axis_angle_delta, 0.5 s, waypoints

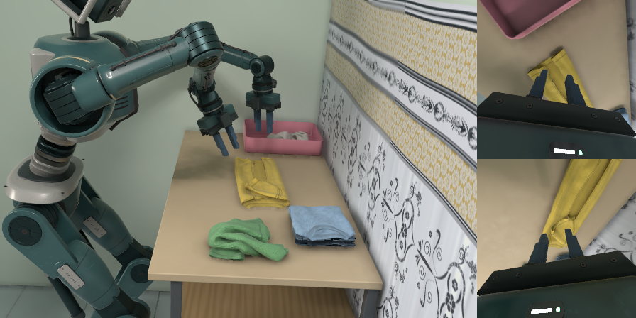R 426 70 122, 43 -2 -90, 72 61 33, 34. L 547 261 127, 11 -1 -99, 73 -68 8, 36. Base. Camera 337 -1340 646, 8 93 -37, 100 -6 6

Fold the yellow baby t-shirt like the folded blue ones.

left position: 0.0 0.0 0.0; rotation: 0.77 0.62 0.17 0.1
base: 0.1 3.0 0.0
